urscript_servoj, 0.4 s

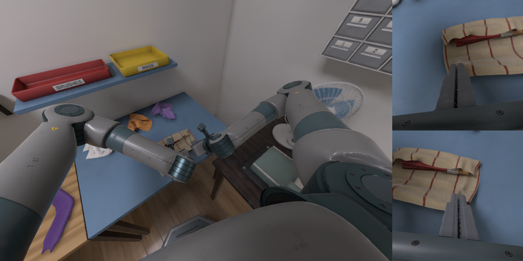R joints 77 48 -115 143 12 -80 98, 504 -178 74, 66 15 -74, 21 -98 0, 2. L joints 83 -2 -117 126 43 -107 144, 474 -27 76, 66 13 -74, 19 -98 1, 2. Torso joints 707. Base. Head -23 49. Camera 127 -32 649, 60 -25 -76, -38 -92 0
servoj([1.3354, 0.8356, -2.0143, 2.5020, 0.2081, -1.4015, 1.7081]) # right
rq_move(251) # right
servoj([1.4556, -0.0310, -2.0368, 2.1962, 0.7576, -1.8722, 2.5078]) # left
rq_move(252) # left
set_torso([0.707])
set_base([0.000, 0.000, 0.0000])
set_head([-0.3947, 0.8578])

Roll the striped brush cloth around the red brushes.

servoj([1.3837, 0.8233, -1.9924, 2.4897, 0.3064, -1.3964, 1.6943]) # right
rq_move(254) # right
servoj([1.4812, 0.0000, -1.9989, 2.1933, 0.8011, -1.8413, 2.4705]) # left
rq_move(255) # left
set_base([0.000, 0.000, -0.0006])
